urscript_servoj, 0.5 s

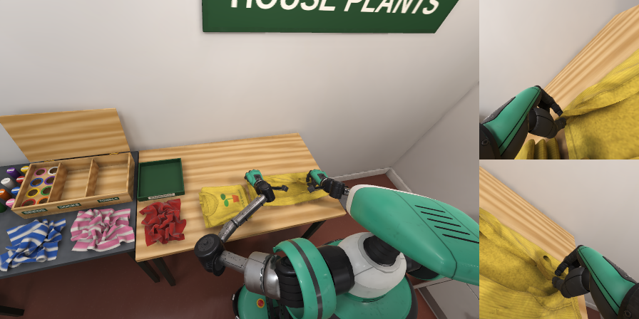R joints 50 55 -66 129 11 -80 77, 483 -150 59, 24 -2 -97, 97 -11 24, 0, tips 15 39 123, 17 54 124, 6 45 62, -10 43 56, -22 42 51. L joints 50 44 -64 113 4 -69 64, 561 133 36, 33 10 -94, -94 7 -32, 0, tips 15 -39 123, 16 -55 125, 6 -45 63, -10 -43 56, -22 -42 51. Torso joints 233. Base. Camera -17 449 971, 60 -24 -76, -25 -96 10
servoj([0.8808, 0.9539, -1.1443, 2.2584, 0.1909, -1.4008, 1.3474]) # right
rq_move(255) # right
set_thumb([0.015, 0.039, 0.123]) # right
set_index([0.017, 0.054, 0.124]) # right
set_middle([0.006, 0.045, 0.062]) # right
set_ring([-0.010, 0.043, 0.056]) # right
set_little([-0.022, 0.042, 0.051]) # right
servoj([0.8767, 0.7744, -1.1257, 1.9636, 0.0679, -1.2025, 1.1118]) # left
rq_move(255) # left
set_thumb([0.015, -0.039, 0.123]) # left
set_index([0.016, -0.055, 0.125]) # left
set_middle([0.006, -0.045, 0.063]) # left
set_ring([-0.010, -0.043, 0.056]) # left
set_little([-0.022, -0.042, 0.051]) # left
set_torso([0.233])
set_base([0.000, 0.000, 0.0000])

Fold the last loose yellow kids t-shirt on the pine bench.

servoj([0.8231, 0.9520, -1.1776, 2.2538, 0.0932, -1.3851, 1.4014]) # right
set_thumb([0.016, 0.050, 0.119]) # right
set_index([0.018, 0.044, 0.120]) # right
set_middle([0.006, 0.044, 0.063]) # right
set_little([-0.021, 0.042, 0.051]) # right
servoj([0.8447, 0.7864, -1.1372, 1.9743, 0.0045, -1.1767, 1.1443]) # left
set_thumb([0.016, -0.049, 0.120]) # left
set_index([0.018, -0.043, 0.121]) # left
set_middle([0.006, -0.044, 0.063]) # left
set_ring([-0.010, -0.043, 0.055]) # left
set_little([-0.021, -0.041, 0.051]) # left
set_base([0.000, 0.000, -0.0002])
